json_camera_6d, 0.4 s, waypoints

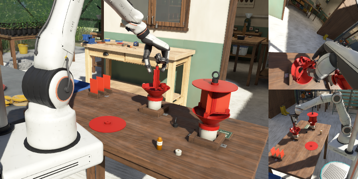R 115 -105 1299, 2 95 32, 94 -13 32, 27, tips 22 32 176, 21 101 178, 9 61 104, -14 58 90, -31 56 84. Base. Camera 1392, 4 -95 -31
{"arm": {"position": [0.115, -0.105, 1.299], "rotation": [-0.343, -0.292, 0.893, 0.939, -0.126, 0.320], "gripper": 0.027, "thumb": [0.022, 0.032, 0.176], "index": [0.021, 0.101, 0.178], "middle": [0.009, 0.061, 0.104], "ring": [-0.014, 0.058, 0.090], "little": [-0.031, 0.056, 0.084]}, "base": [0.000, 0.000, 0.000]}

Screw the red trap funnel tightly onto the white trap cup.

{"arm": {"position": [0.114, -0.105, 1.298], "rotation": [-0.701, -0.244, 0.670, 0.713, -0.243, 0.658], "gripper": 0.027, "thumb": [0.021, 0.032, 0.176], "index": [0.021, 0.100, 0.178], "middle": [0.009, 0.061, 0.106], "ring": [-0.014, 0.057, 0.094], "little": [-0.030, 0.056, 0.085]}, "base": [0.000, 0.000, 0.000]}
